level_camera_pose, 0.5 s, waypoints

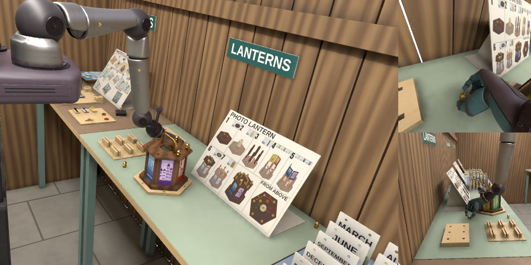R 0 621 1272, 18 87 45, 96 -6 -28, 17, tips 15 24 124, 15 70 126, 6 43 74, -10 40 66, -22 39 59. Base. Camera 646, 6 37 93, 99 -16 0
R500655568518587545596494472017t500500500i500500500m500500500r500500500l500500500 B500500500

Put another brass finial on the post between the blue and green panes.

R492632563514593533597494477017l500500501
